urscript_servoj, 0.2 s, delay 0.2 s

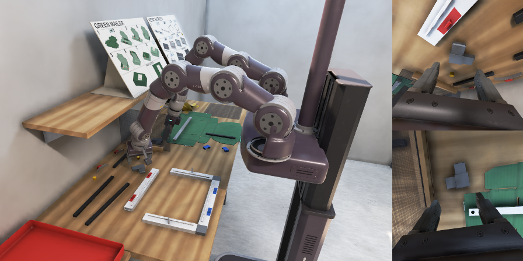R joints 9 70 -13 102 39 7 127, 545 -250 58, 27 3 -96, 10 -100 -1, 73. L joints -11 63 15 74 73 21 -113, 577 13 55, 27 -40 -87, 83 56 0, 73. Torso joints 840. Base. Camera 119 900 681, 21 -87 -44, -97 -25 4
servoj([0.1588, 1.2154, -0.2183, 1.7881, 0.6792, 0.1190, 2.2192]) # right
rq_move(57) # right
servoj([-0.1854, 1.1058, 0.2552, 1.2927, 1.2754, 0.3701, -1.9721]) # left
rq_move(58) # left
set_torso([0.840])
set_base([0.000, 0.000, 0.0000])

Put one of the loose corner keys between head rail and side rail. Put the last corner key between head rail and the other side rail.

servoj([0.1386, 1.2976, -0.2443, 1.6031, 0.2794, 0.2286, 2.6434]) # right
servoj([-0.1851, 1.1005, 0.2562, 1.2960, 1.2768, 0.3699, -1.9741]) # left
set_base([0.000, 0.000, 0.0003])
